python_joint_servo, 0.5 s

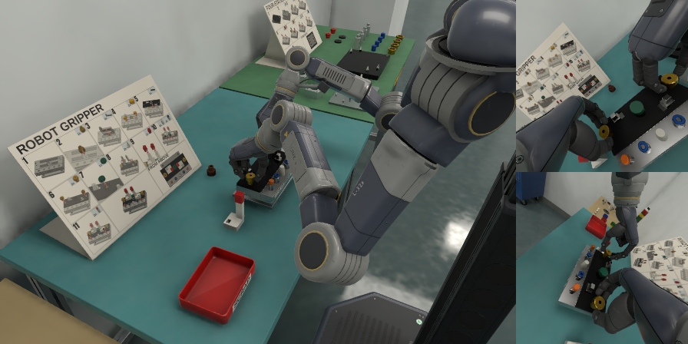R joints 10 26 -17 84 43 -94 -66, 474 -81 101, 0 0 -100, 17 99 0, 24, tips 13 27 124, 24 67 125, 6 66 125, -10 42 58, -22 41 52. L joints 43 35 -86 103 10 -77 46, 474 78 102, 0 -1 -100, -99 10 0, 24, tips 17 -27 124, 23 -66 125, 6 -66 125, -10 -42 56, -22 -41 51. Torso joints 673. Base. Camera 125 748 701, 35 -71 -62, -90 -44 1
right.servo_j([0.175, 0.452, -0.295, 1.458, 0.746, -1.647, -1.145])
right.gripper.move(0.024)
right.move_thumb(0.013, 0.027, 0.124)
right.move_index(0.024, 0.067, 0.125)
right.move_middle(0.006, 0.066, 0.125)
right.move_ring(-0.010, 0.042, 0.058)
right.move_little(-0.022, 0.041, 0.052)
left.servo_j([0.745, 0.605, -1.498, 1.801, 0.171, -1.336, 0.804])
left.gripper.move(0.024)
left.move_thumb(0.017, -0.027, 0.124)
left.move_index(0.023, -0.066, 0.125)
left.move_middle(0.006, -0.066, 0.125)
left.move_ring(-0.010, -0.042, 0.056)
left.move_little(-0.022, -0.041, 0.051)
torso.move(0.673)
base.move(0.000, 0.000, 0.000)

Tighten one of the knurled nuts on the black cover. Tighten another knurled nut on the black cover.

right.servo_j([0.136, 0.712, -0.405, 1.097, 0.916, -1.902, -1.702])
right.gripper.move(0.016)
right.move_thumb(0.016, 0.034, 0.123)
right.move_index(0.023, 0.062, 0.124)
right.move_middle(0.006, 0.062, 0.124)
right.move_ring(-0.010, 0.040, 0.065)
right.move_little(-0.021, 0.039, 0.060)
left.servo_j([0.302, 0.589, -1.234, 1.642, -0.100, -1.800, 1.463])
left.gripper.move(0.017)
left.move_thumb(0.015, -0.033, 0.123)
left.move_index(0.024, -0.063, 0.125)
left.move_middle(0.006, -0.061, 0.124)
left.move_ring(-0.010, -0.040, 0.065)
left.move_little(-0.022, -0.039, 0.059)
